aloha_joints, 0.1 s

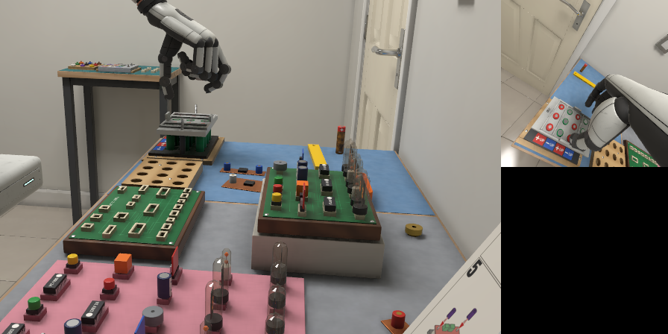R joints -28 -8 120 -38 44 33, 533 203 136, 0 0 -100, 100 0 0, 47, tips 22 13 177, 23 101 159, 9 61 106, -14 57 94, -30 55 84. Torso joints 366. Base. Camera 758 -937 338, -8 95 -31, 100 9 4
[-0.482, -0.141, 2.090, -0.666, 0.760, 0.581, 0.34, 0.022, 0.013, 0.177, 0.023, 0.101, 0.159, 0.009, 0.061, 0.106, -0.014, 0.057, 0.094, -0.030, 0.055, 0.084, 0.366, 0.000, 0.000, 0.000]

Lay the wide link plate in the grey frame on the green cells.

[-0.478, -0.141, 2.088, -0.658, 0.761, 0.572, 0.24, 0.022, 0.024, 0.170, 0.024, 0.093, 0.156, 0.009, 0.061, 0.106, -0.014, 0.057, 0.094, -0.030, 0.056, 0.084, 0.366, 0.033, -0.016, 0.000]
